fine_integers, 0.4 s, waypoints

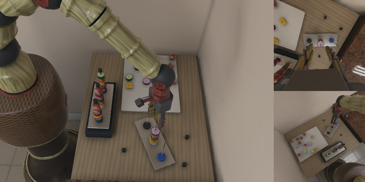R 603 -255 205, 1 0 -100, 26 -96 0, 49. Base. Camera 439 -770 1138, 9 58 -81, 99 -13 1
60313,-25475,20459,-31122,-4158,-170,4916,0,0,0

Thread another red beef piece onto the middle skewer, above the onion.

66235,-13628,18027,-29208,-11492,-145,4216,5,0,-1
